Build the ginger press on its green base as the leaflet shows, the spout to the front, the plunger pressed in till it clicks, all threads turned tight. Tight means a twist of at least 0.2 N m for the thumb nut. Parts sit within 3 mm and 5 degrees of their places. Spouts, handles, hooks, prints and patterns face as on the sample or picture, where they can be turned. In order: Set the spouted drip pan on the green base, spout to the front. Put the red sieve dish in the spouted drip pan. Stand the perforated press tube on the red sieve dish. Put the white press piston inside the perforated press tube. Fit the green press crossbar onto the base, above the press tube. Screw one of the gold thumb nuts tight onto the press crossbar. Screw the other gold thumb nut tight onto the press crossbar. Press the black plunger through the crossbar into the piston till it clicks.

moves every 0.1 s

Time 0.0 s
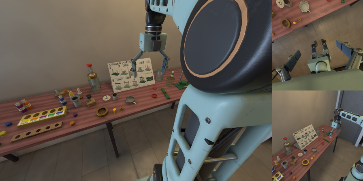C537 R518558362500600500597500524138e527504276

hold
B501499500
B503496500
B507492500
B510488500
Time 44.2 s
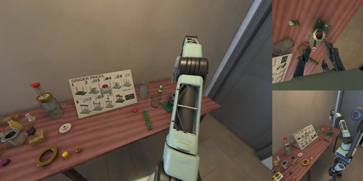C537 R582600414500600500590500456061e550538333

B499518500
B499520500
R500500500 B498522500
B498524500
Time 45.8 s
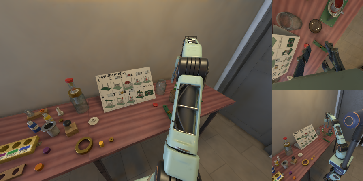C537 R582600414500600500590500456061e550538333

B497539500
B497540500
B497540500
B497541500
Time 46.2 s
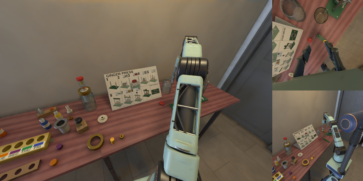C537 R582600414500600500590500456061e551538333

B497541500
B497541500
B497540500
B497540500
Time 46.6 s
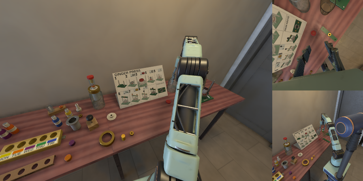C537 R582600414500600500590500456061e548538332

B497540500
B497540500
B497539500
B497538500
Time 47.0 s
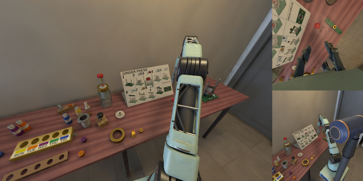C537 R582600414500600500590500456061e551538333

B497538500
B497537500
B497535500
B497534499
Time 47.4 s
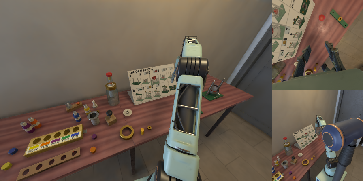C537 R582600414500600500590500456061e551538333

B498533499
B498532500
B498531500
B497529500
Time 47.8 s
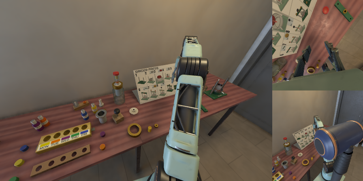C537 R582600414500600500590500456061e550538333

B498527500
B498526500
B498524500
B498522500
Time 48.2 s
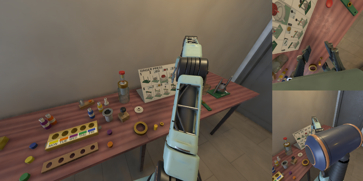C537 R583600414500600500590500456061e551538333

B498520500
B499518500
B499516500
B499514500
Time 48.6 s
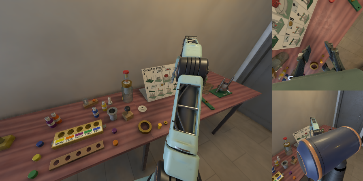C537 R582600414500600500590500456061e550538333

B499512500
B499510500
B499508500
B500506500
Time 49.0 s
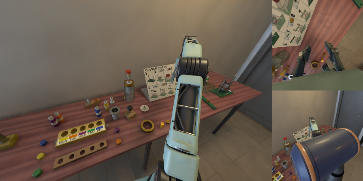C537 R582600414500600500590500456061e551538333

hold
hold
hold
hold
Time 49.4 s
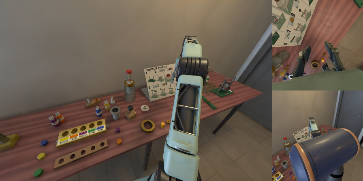C537 R582600414500600500590500456061e550538333

hold
R498492500500500500482
R494485500
R482484500
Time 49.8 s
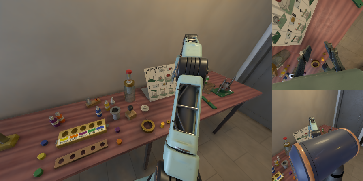C537 R581597414500600500590500456053e550538333

R469488499
R457495499500499500500
R449499498501498500500
R445504497501497499500
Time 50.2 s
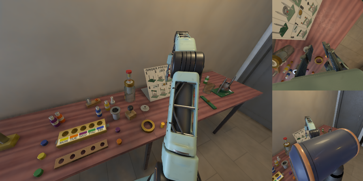C537 R567594414500600500590500457043e541531329

R445507497501497499500
R447510498501497500500
R447511497501497500500
R447512496501497500500
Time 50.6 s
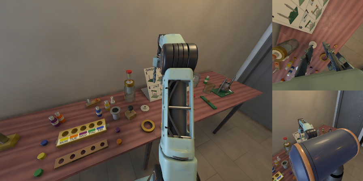C537 R541598412502600502592500461043e530525323

R447514497501497500500
R448515497501497500500
R448515497501497500500
R448515497501497500500
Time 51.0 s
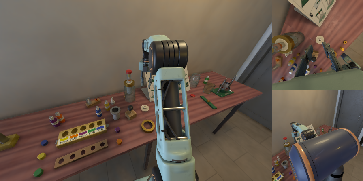C537 R518604411502600504594500465043e522523321

R449516498501497500500
R448517500502497500500
R447517501502497500500
R447516503501497500500
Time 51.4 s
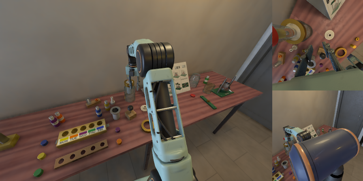C537 R495611411502600506595500469043e513525322

R449517505501497500500
R450519507502496500500
R449519509
R450519512501497500500
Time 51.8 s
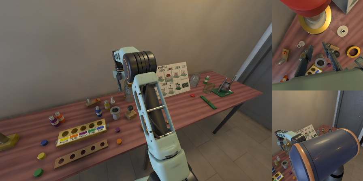C537 R473619414503600508597499474043e502534328

R452520514501497500500
R452520514502497501500
R453520514502498501500
R462521511
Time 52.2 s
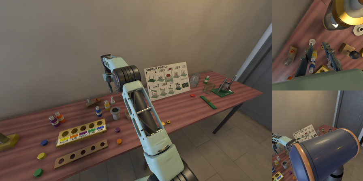C537 R453627419502600509597500478043e491550335

R473522509
R487517505
R495511502
R499505501
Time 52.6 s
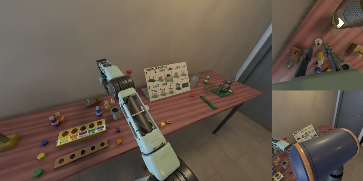C537 R445635422502600509597500478043e486561338

hold
R500500500
hold
R500501500
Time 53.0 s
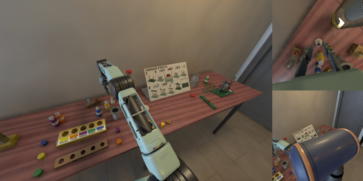C537 R445635422502600510598500478043e487561338

R501506500
R503511499
R503516500
R502517500
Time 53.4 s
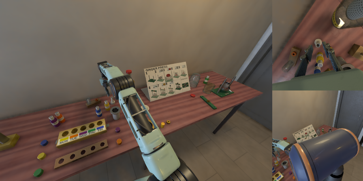C537 R446640422502600510598500478043e487560338

R500514500
R500508500
hold
R500501500
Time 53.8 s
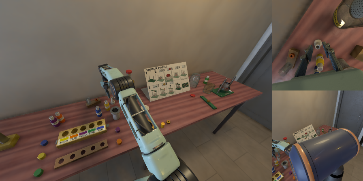C537 R446644421502600510598500478043e487561339

hold
R500500500500500500473
hold
hold
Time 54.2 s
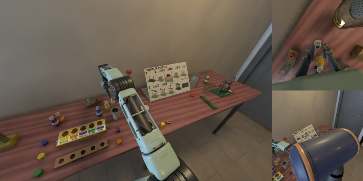C537 R446644421502600510598500478024e487561339

hold
hold
hold
R500500500500500500495
hold
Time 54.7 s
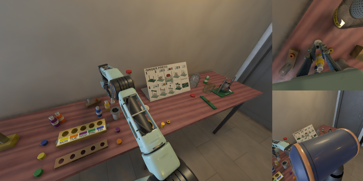C537 R446644421502600510598500478019e487561339

hold
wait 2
R500492500
R501484499
R509475496
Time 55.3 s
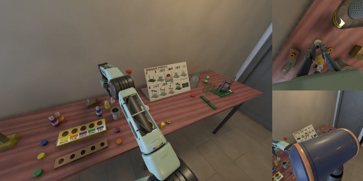C537 R446642421502600510598500478019e487560338

R519473492
R532474487
R543479482
R549483479
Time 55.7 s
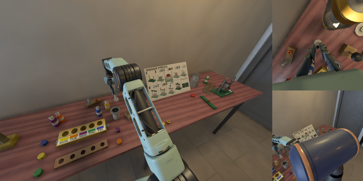C537 R456631417502599510598500478019e495542331

R550486479
R549489479499499499500
R550490478
R551490477
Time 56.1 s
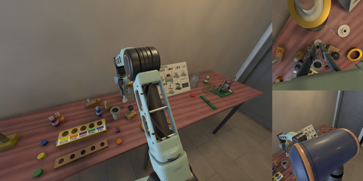C537 R478625408502599511598501479019e507526321

R551490478
R551491478
R550492478
R550492478
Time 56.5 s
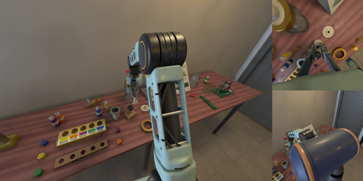C537 R502621397502599510598500479019e517517311

R551491477
R550490478
R550490478
R549490477
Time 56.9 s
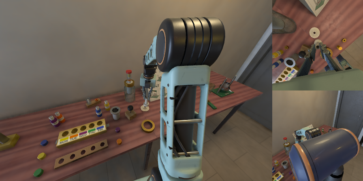C537 R521617389502599511598500479019e525511300

R547491478
R541492481
R533493485
R523495489
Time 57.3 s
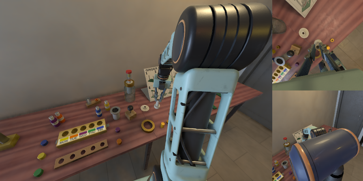C537 R542613379502599510598500479019e529508292

R514497494
R506499498
hold
R500500500
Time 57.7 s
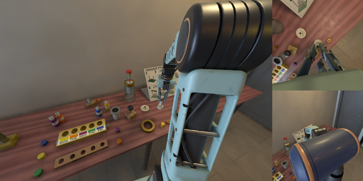C537 R546612377502599510598500479019e530507291

hold
hold
B500499500
B500497500
B500495500
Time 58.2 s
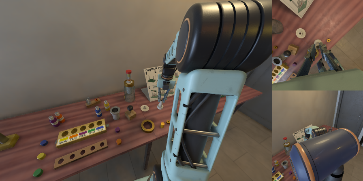C537 R546612377502599510598500479019e530507291

B501493500
B501492500
B501490500
B501488500
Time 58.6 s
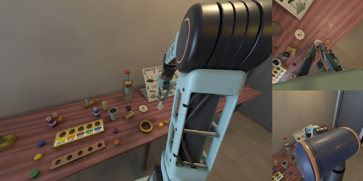C537 R546612377502599510598500479019e529507291

B501486500
B501484500
B501483500
B502481500
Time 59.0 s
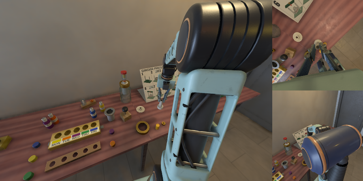C537 R546612377502599510598500479019e529507291

B502479500
B502477500
B502476500
B502475500
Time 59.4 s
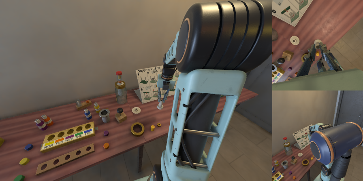C537 R546612377502599510598500479019e529507291

B502473500
B502471499
B502470499
B503469500
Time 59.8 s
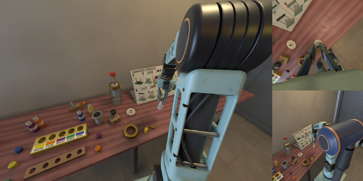C537 R546612377502599510598500479019e528507291

B503468500
B503467500
B503466500
B503465500
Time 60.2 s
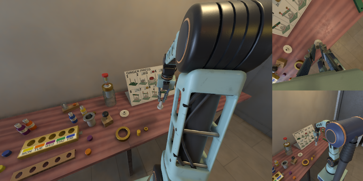C537 R546612377502599510598500479019e528507291

B503463500
B503462500
B503462500
B503462500
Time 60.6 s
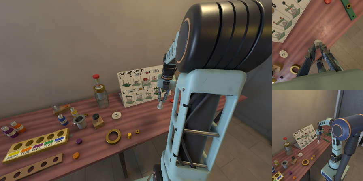C537 R546612377502599510598500479019e528507291

B503461500
B503460500
B503460499
B503460499
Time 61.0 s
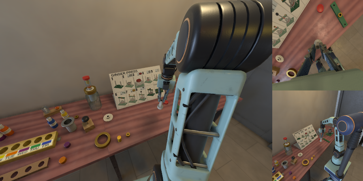C537 R546612377502599510598500479019e528507291

B503459500
B504459500
B504459500
B503459500
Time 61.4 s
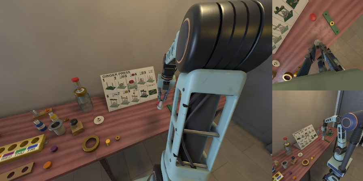C537 R546612377502599510598500479019e530507291

B503458500
B503459500
B503460500
B503461500
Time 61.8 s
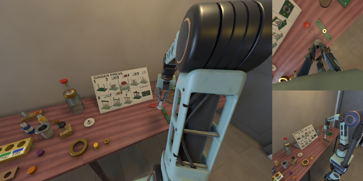C537 R546612377502599510598500479019e528507291

B504460499
B504461499
B503462500
B503462500
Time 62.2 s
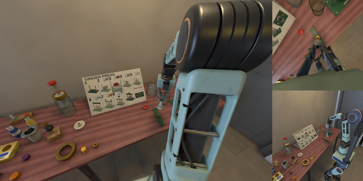C537 R546612377502599510598500479019e528507291

B503463500
B503464500
B503464500
B503466500
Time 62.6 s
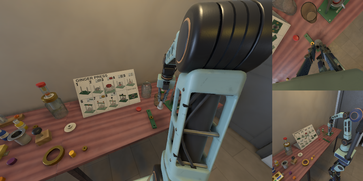C537 R546612377502599510598500479019e530507291

B502467500
B502468500
B502469500
B503471500
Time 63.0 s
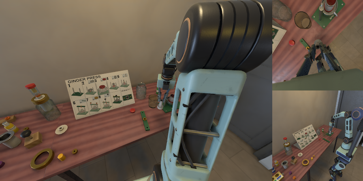C537 R546612377502599510598500479019e530507291

B503472500
B502474500
B502475500
B502476499
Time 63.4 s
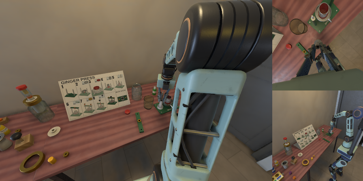C537 R546612377502599510598500479019e529507291

B502477499
B501480500
B501481500
B501483500
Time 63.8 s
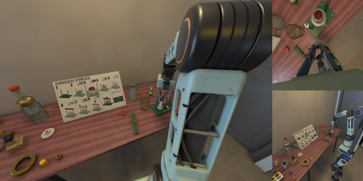C537 R546612377502599510598500479019e529507291

B502485500
B502487500
B501488500
B500490500
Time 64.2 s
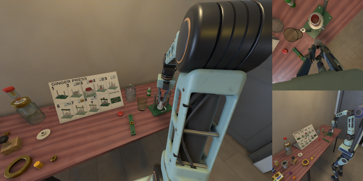C537 R546612377502599510598500479019e529507291

B500492500
B501494500
B501496500
hold
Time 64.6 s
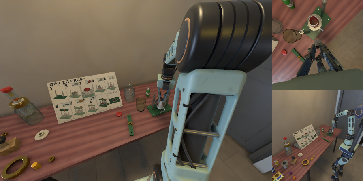C537 R546612377502599510598500479019e530507291

hold
hold
hold
hold
R500493501
